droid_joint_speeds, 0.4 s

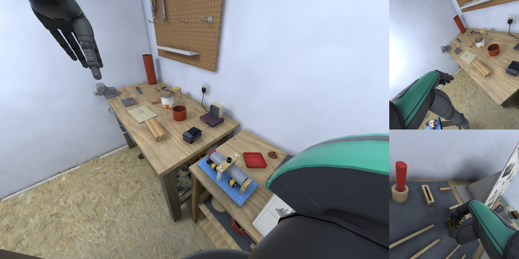R joints 48 114 -117 99 54 -46 148, -25 -683 40, 0 0 -100, -68 -73 0, 12, tips 15 33 124, 24 61 126, 6 59 125, -10 40 59, -21 40 53. L joints 101 12 -57 82 58 -110 57, 498 -8 544, 0 0 -100, -100 0 0, 96, tips 15 12 123, 21 -106 124, 4 -106 125, -13 -107 122, -28 -104 102. Torso joints 404. Base. Head -30 38. Camera 80 -44 625, 67 -39 -62, -50 -87 0

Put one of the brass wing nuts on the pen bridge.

[-0.10, 0.53, 0.46, 0.56, -0.17, -0.16, -0.47, 1.00, 0.004, 0.012, -0.005, -0.002, -0.002, -0.001, 0.000, -0.003, -0.002, 0.000, 0.002, -0.003, 0.000, 0.001, -0.003, 0.01, -0.02, -0.01, -0.03, 0.00, 0.00, -0.01, 0.00, 0.000, 0.000, 0.000, 0.000, 0.000, 0.000, 0.000, 0.000, 0.000, 0.000, 0.000, 0.000, 0.000, 0.000, 0.000, -0.002, 0.000, 0.000, 0.000, 0.00, 0.00]
